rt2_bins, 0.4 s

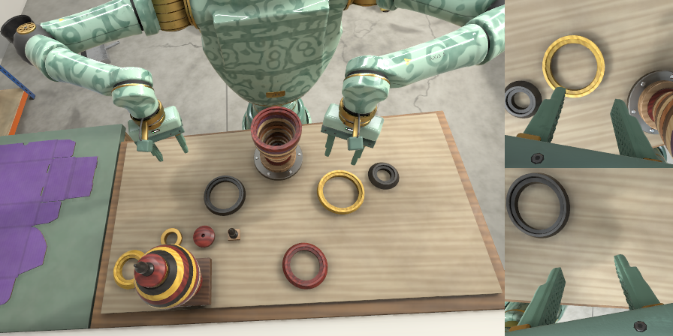R 391 -276 1030, 14 3 -99, 26 -96 0, 55. L 447 133 1035, 19 -10 -98, -47 -88 0, 51. Base. Camera 771 -21 1679, -43 -8 -90, 5 99 -11

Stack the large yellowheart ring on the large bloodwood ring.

0 128 128 128 128 128 128 127 145 140 64 129 128 138 137 128 128 128
